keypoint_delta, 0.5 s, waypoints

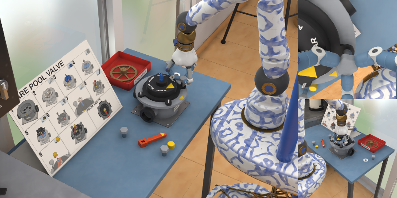R 129 1071 1378, 0 100 0, 98 0 -20, 23, tips 0 -20 132, 17 9 131, -17 9 131. Base. Camera 1195, 0 64 76, 100 0 0

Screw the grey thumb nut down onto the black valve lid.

R499499500496501499505501501t500498500i501501500m499501500 B500500500
